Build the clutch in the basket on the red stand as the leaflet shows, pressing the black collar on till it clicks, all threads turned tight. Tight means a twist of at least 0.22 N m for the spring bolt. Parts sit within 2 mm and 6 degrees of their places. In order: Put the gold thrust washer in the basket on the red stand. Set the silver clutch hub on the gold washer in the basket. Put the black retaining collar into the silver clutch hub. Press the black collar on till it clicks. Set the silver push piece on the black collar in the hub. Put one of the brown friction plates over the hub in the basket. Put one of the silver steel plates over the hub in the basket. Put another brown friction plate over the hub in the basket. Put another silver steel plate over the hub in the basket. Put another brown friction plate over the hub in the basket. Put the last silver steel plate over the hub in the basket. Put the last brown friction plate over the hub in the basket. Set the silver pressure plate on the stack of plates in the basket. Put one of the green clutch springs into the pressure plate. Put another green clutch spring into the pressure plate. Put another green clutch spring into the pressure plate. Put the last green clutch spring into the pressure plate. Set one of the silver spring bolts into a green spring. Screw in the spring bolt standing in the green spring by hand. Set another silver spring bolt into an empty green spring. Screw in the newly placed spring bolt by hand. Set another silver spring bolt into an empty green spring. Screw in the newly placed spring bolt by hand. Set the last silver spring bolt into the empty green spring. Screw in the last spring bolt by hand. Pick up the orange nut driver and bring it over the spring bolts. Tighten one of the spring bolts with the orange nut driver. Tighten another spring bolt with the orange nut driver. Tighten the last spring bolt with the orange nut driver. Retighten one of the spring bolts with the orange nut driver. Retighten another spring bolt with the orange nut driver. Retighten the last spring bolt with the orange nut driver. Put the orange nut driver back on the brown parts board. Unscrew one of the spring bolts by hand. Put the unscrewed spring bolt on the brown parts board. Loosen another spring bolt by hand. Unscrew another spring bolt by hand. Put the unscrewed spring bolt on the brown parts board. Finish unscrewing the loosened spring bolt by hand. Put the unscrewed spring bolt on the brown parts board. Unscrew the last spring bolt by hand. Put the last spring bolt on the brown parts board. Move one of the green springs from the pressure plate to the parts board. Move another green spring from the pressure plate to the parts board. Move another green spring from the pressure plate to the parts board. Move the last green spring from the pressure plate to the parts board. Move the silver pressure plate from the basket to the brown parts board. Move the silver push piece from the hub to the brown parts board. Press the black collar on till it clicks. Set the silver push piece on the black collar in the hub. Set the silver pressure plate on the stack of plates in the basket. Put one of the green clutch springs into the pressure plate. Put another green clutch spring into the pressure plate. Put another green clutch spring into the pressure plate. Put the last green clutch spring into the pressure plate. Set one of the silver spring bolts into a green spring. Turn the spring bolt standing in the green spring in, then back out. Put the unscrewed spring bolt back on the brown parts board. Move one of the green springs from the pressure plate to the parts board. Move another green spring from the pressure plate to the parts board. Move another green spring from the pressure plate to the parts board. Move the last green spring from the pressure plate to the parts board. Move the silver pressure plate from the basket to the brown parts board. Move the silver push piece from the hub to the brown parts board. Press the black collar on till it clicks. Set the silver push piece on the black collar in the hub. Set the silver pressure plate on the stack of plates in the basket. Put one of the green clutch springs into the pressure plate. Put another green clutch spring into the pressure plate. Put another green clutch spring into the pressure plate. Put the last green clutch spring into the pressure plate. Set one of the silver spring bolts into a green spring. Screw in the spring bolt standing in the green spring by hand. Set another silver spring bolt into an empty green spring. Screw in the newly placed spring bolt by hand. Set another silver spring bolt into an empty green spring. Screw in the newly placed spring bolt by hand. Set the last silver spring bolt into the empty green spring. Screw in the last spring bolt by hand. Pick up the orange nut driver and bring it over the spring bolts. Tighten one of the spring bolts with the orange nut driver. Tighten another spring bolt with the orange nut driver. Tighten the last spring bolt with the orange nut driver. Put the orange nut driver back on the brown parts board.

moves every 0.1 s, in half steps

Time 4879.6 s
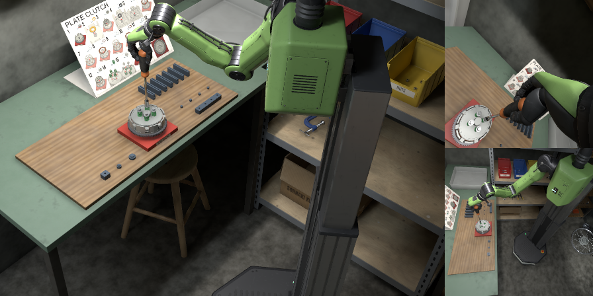C543 R450783661511598514419500558023t516527625i523564625m506565625r490543556e527774645

R500502500
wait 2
Rt502529490i499488497m499485494r500499501
Rt504542480i498481493m498478490
Rt505545477i497479492m498477488
Rm499476488r500501499
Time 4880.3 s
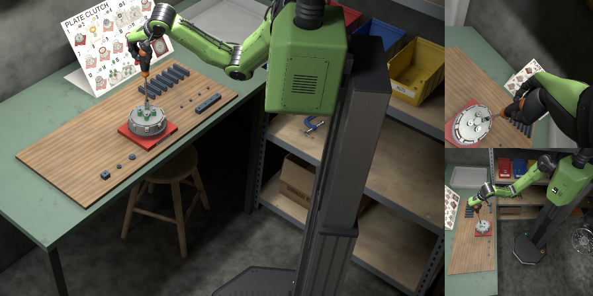C543 R450783662511598514419501558019t515530624i524562625m500565625r490542557e527774645

hold
Rm503475488
hold
hold
R500502500498504502500
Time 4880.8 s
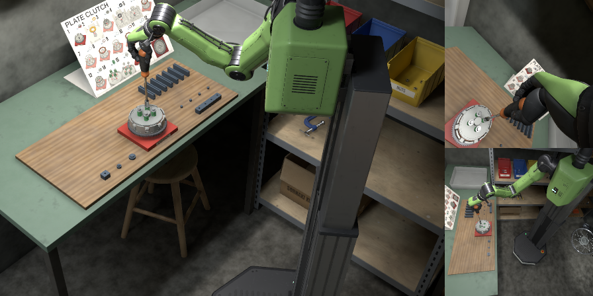C543 R450783662510599514419500559020t515529624i525562625m509566625r490543556e527774645

R500502500496506504500
R500502500496510504500
R500502500494512504500
R500502502494514504500
R500502502494514504500t508544477i496482493m495474487
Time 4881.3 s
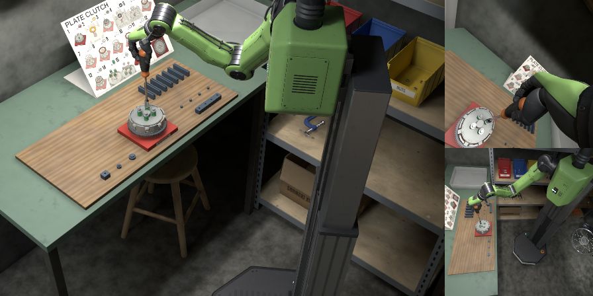C543 R450783662507599509425500566020t514529624i525561625m509566625r490543556e527774646

R500502500494514504500
R500502500494514506500
R500502500494514506500
R502502500494514506500
R500502500494514506500
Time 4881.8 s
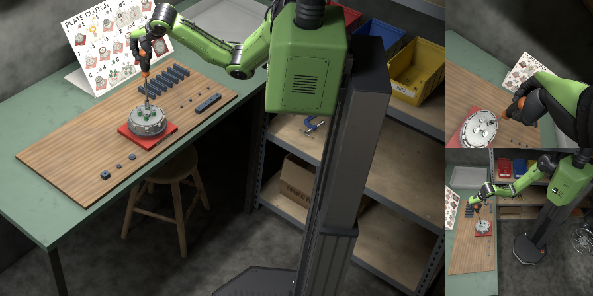C543 R450783662503600503433499575019t513529624i526561625m510566625r490543556e528774646

R500502500494514506500t510544476m495473486
R500502500494514506500
R500502500494514506500t512544476
R500502500494512506500
R500502498494510504500t512543477i496484493m502474487
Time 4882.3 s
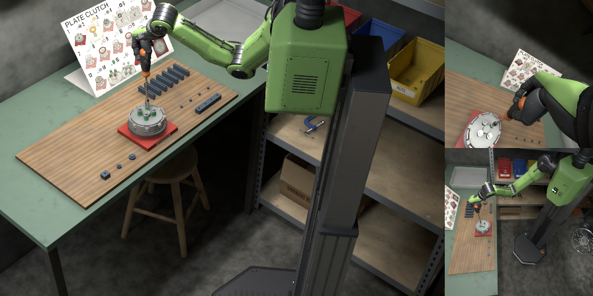C543 R450783662498600499441499581018t513530624i524560625m503566625r490543556e528774647

R500502498496508504500
R500502500498504502500
hold
hold
hold
R498502498500498498500
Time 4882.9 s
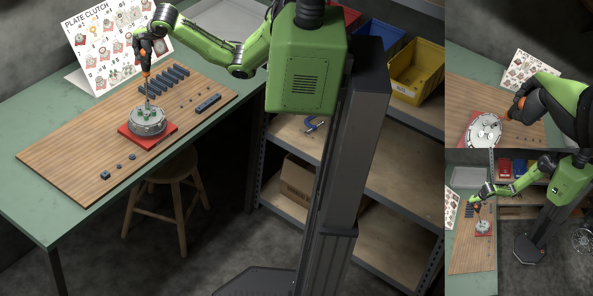C543 R450783662497600499443499582019t513530624i524560625m504566625r490543556e529774647

R498502498502494496500
R496502498502492496500
R496502498504490496500
R496502498504488494500
R496502498504488494500
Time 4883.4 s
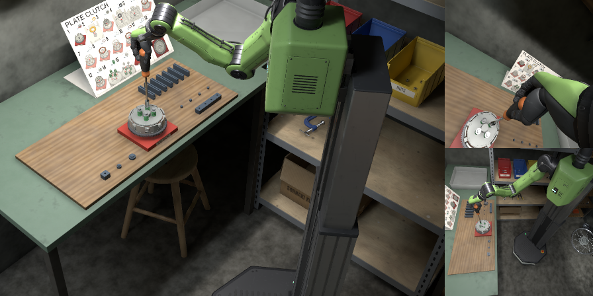C543 R450783662502600502435500576019t515530624i524561625m504566625r490543556e528774647

R496502498504490496500t511543476i497482492
R496502498504492496500
hold
Rt508542477i496481492
R500500500500500500500
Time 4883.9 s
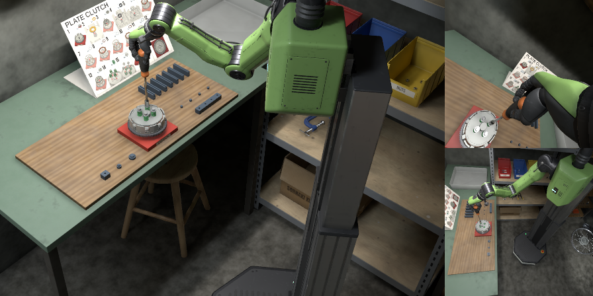C543 R449783661504600504431500572018t517530624i525561625m504566625r490543556e527774646

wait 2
Rt506540480i496482492m501477489
Rt505533485i496486494m501480491
Rt504527489i496488496m501483493
Rt504524492i496490497m500485494
Rt504521493i497491497m500486495
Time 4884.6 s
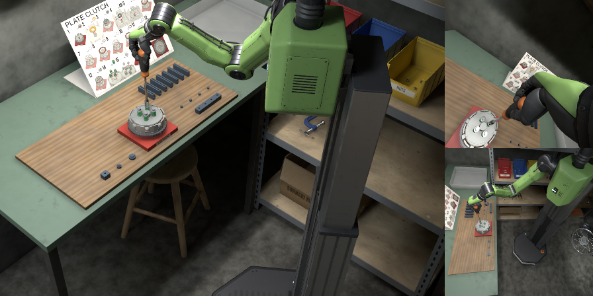C543 R449783661504600504431500572020t517529624i524562625m506566625r490543556e527774646

Rt503520494i498492498m500487495
Rt503519494i498493498
Rt503518495i498494498m501488496
R500502500t502513496i499496498m500491497
Rt501505499i500498500m500497499
Rt500499500i500501500m500501500
Rt500498500i500502500m500502500
Rt500497500i499504500m500503500
Rt500496500i500505500m500504500
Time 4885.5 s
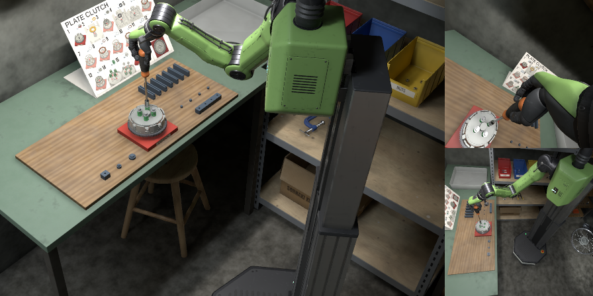C543 R449783661504600504431500572027t517525624i524565625m505569625r490543556e527774646

Rt499489500i500513500m500511500r500498504
R500500500i500512500r500497506
Rt499493500m501506500r500497507
Rr500499506
Rr500500504
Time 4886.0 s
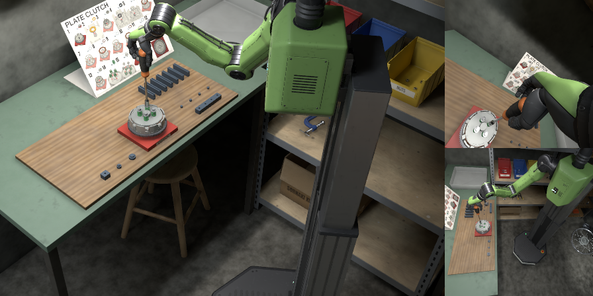C543 R449784662504600504431500572048t516515625i524578625m506579626r490540564e527774646

hold
Rr500500501
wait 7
R500500500502496498500
R500500500504492496500
R500500500506488494500
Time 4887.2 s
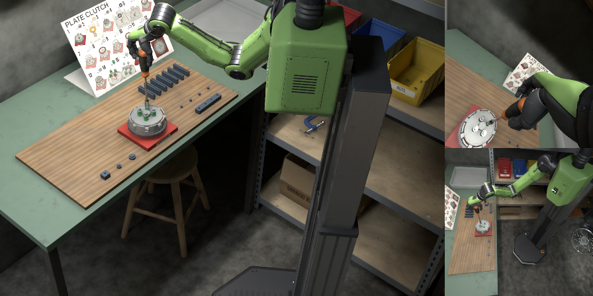C543 R449784662506600506428500570048t515515625i524578625m506579626r490540566e527774646

R502500502508484494500
R502500502510482493500
R502500502510480491500
R502500500510480491500
R502500500510480493500
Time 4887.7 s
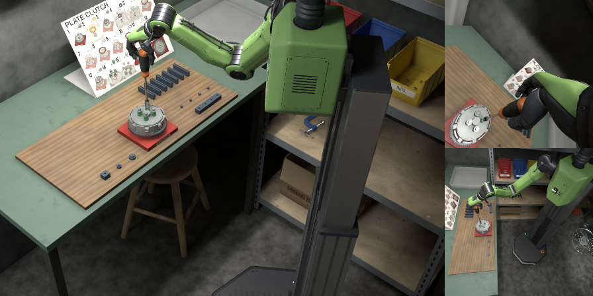C543 R450783663511598516418500557048t515515625i524578625m506579626r490540566e527774646

R502500500508484496500
R502500500506490496500
hold
hold
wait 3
Rt500505500i500495500m500495500
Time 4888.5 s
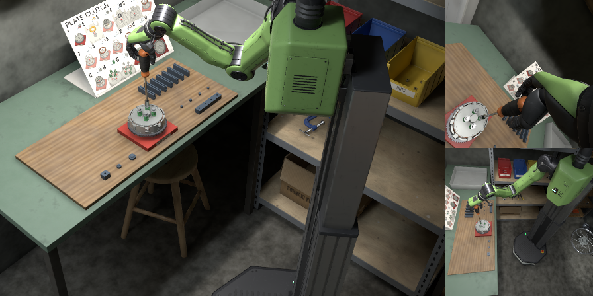C543 R450784663512597520414500552048t515515625i524578625m506579626r490540566e528775646

hold
Rt500505500i500495500m500495500
Rt500505500i500495500m500495500
Ri500495500m500495500
Rt499504500i500495500m500494500
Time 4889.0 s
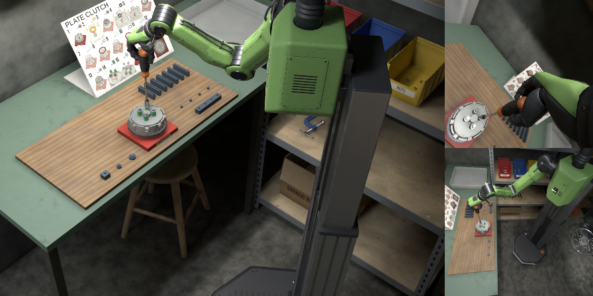C543 R450784663512597520414500552033t516522625i524570625m506570626r490540566e528775646

Rt499505500i500495500m500494500
Rt500505500i500495500m500494500
Rt500500499i500499500m500494500
Rm500494500
Rt501511498i499494499m500496499
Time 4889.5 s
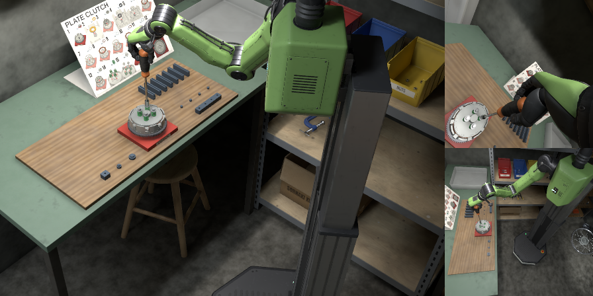C543 R450784663512597520414500552027t515522624i524567626m506562626r490540566e528774646

Rt503530491i498486496m499490495r500500498
Rt504537487i498483495m499487493r500500497
Ri498483494m499486492
R500498500i497482494m500485493r500500497
Rr500500497
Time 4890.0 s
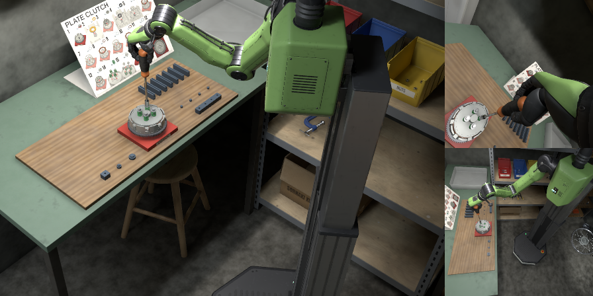C543 R450784663512597520414500552022t515527624i524566626m506562625r490540562e528775646

Rt504533487m499485493
Ri498482494r500501497
hold
hold
Rr500501498
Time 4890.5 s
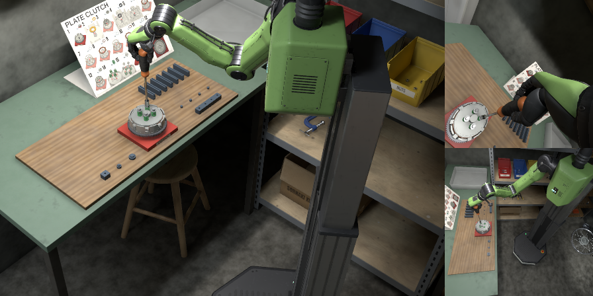C543 R450783663512597520414500552022t514527624i524566626m506562625r490541558e528774646

hold
hold
Rr500501499
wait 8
R502498500500502502500
R502498500498506502500
R500498502496510502500
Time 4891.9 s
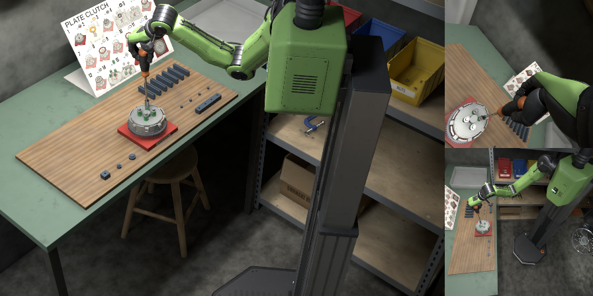C543 R450783663511598519415500553022t514527624i524566626m506563625r490543556e528774646

R500498502494512502500
R500500500494514504500
R500500500494514504500
R502500500494514504500
R502498500494512504500
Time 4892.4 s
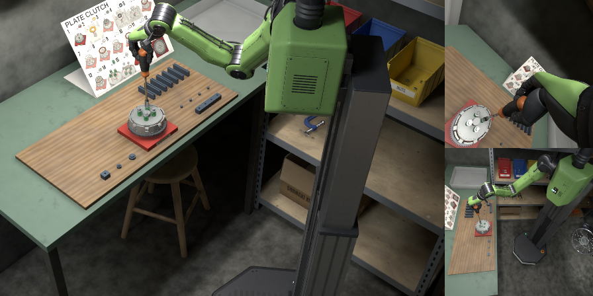C543 R450784663510599512422500563022t514527624i524565626m506562625r490543556e528774647

R500498500494512504500
R500498500494514506500t507533487i497482493
R500498500494514506500t508535486i497481493m500484492
R502498500494512506500t509539483i496479492m500482491
R502498500494512504500t510543480i496477491m499480490
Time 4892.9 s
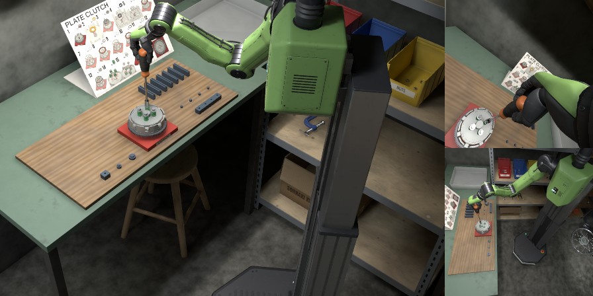C543 R450784663506600507430500571022t512527624i524564625m507563625r490543556e528774647

R502500500494514506500t511544478i496477490m498478489
R500500500494514506500t511545478
R500498500494514506500t513544478
R500498502496512504500i497475490m506482490
R500498502496510504500
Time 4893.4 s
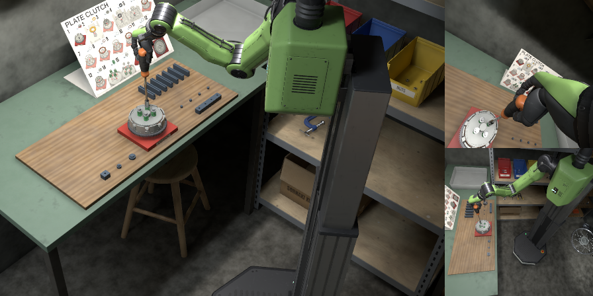C543 R450784663502600502438500578019t512529624i526564625m501560624r490543556e528774647

R502498502
Rt508539481i490476489m499481490
R500500496t507532487i488479491m498484492r500501499
Rt507530488m498485493
Rt508530488i491479491
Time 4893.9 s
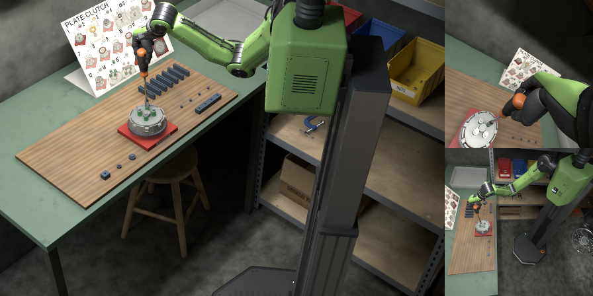C543 R451784664501600501440500580020t516528624i524565626m507561625r490544555e528774648

Ri496479492m499487494
Rt506533486m498487493
Rt505531488i497480492m499488494r500499500
Rt506533487i498479492m499487494
Rt506537484i498476490m500486493
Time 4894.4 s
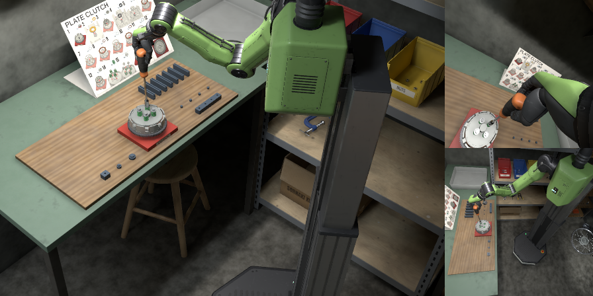C543 R451784663501600501440500580019t516528624i523565626m506560624r490543555e528774648

Rt505532488i497480493m499489495
Rt504524492i497484494m500493497r500501499
R500500500t503517495i497487495m500496498r500501500
R502500502t503515496i498488496m500497499
R504500504502500500500t502513497m500498500r500500501
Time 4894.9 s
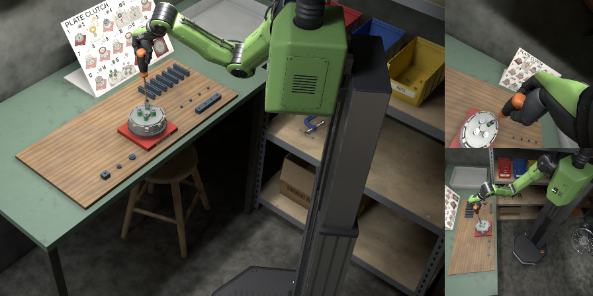C543 R451784663501600501440500580020t517528624i523566625m506560624r490544555e528774648

R504500504502500498500t502512497i498489497m500499500
R504500504t502512497i499490497
Rt502511497
hold
Rt501510498
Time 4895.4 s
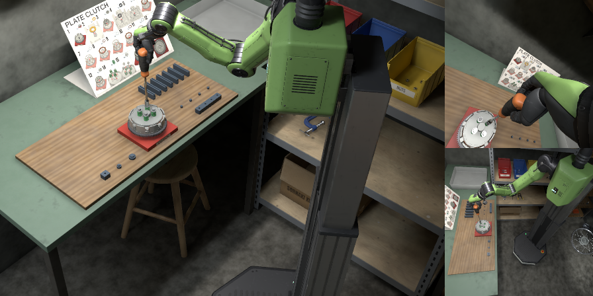C543 R452784664502600502440500580021t516527624i523566625m506560625r490544556e529773648

Ri499491498m500499500
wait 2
Rt501505499i499495499m500500499
Rt500499500i500500499m500500499
Rt500498500i500501500m500501500
Rt500497500i500503500m500503501
Rt500497500i500504500m500504500
